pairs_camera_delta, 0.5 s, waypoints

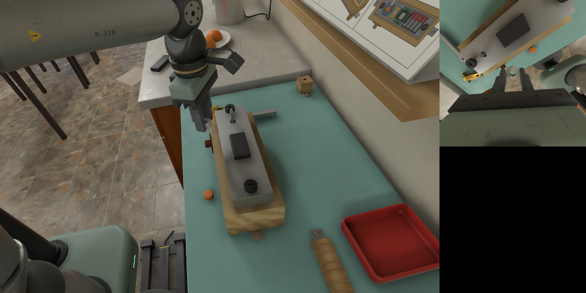R -34 -57 549, 14 69 71, -35 71 -61, 29. Camera 524, -13 -69 -71

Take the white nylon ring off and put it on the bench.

position x=-6 y=+106 z=+78 rotation rx=-3.8 ry=-18.0 rz=-18.4 grip=-28
